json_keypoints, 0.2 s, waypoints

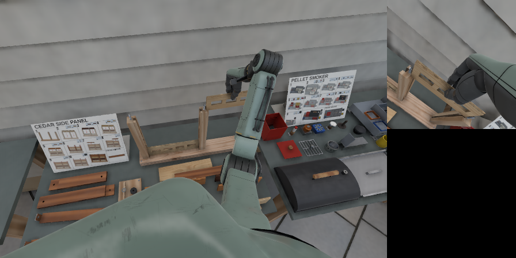R 489 530 1125, -1 0 -100, 18 98 0, 4, tips 20 42 149, 27 65 151, 6 65 149, -17 61 145. Base. Head 63 54. Camera 63 66 1696, 27 53 -81, 89 -45 0
{"arm": {"points": [490.4, 530.2, 1245.4, 486.9, 518.5, 1125.4, 491.2, 542.0, 1125.4], "thumb": [19.8, 42.4, 148.9], "index": [27.3, 65.5, 150.6], "middle": [6.1, 65.1, 149.4], "ring": [-16.8, 61.2, 145.4]}, "base": [0.0, 0.0, 0.000], "head": [1.099, 0.938]}

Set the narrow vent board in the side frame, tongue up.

{"arm": {"points": [493.5, 529.3, 1236.8, 489.1, 520.0, 1116.8, 492.7, 539.7, 1116.8], "thumb": [19.1, 53.4, 145.8], "index": [27.0, 57.6, 147.9], "middle": [6.1, 64.8, 149.3], "ring": [-16.3, 58.8, 144.2]}, "head": [1.098, 0.938]}
